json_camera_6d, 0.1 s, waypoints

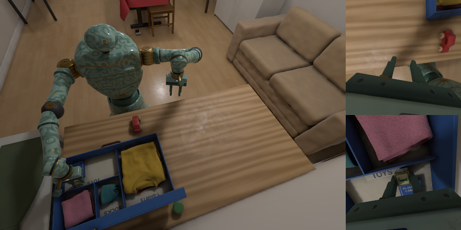R -488 343 803, -1 63 78, -95 23 -20, 33. L 13 -126 913, -6 68 73, -100 -6 -3, 38. Base. Camera 1677, 4 -54 -84
{"right": {"position": [-0.488, 0.343, 0.803], "rotation": [0.305, 0.744, -0.595, -0.952, 0.230, -0.200], "gripper": 0.033}, "left": {"position": [0.013, -0.126, 0.913], "rotation": [-0.025, 0.734, -0.679, -0.998, -0.061, -0.030], "gripper": 0.038}, "base": [0.000, 0.000, 0.000]}

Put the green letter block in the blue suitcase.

{"right": {"position": [-0.488, 0.343, 0.804], "rotation": [0.313, 0.741, -0.595, -0.950, 0.237, -0.204], "gripper": 0.030}, "left": {"position": [0.013, -0.126, 0.913], "rotation": [-0.030, 0.733, -0.679, -0.997, -0.067, -0.029], "gripper": 0.038}, "base": [0.000, 0.000, 0.000]}
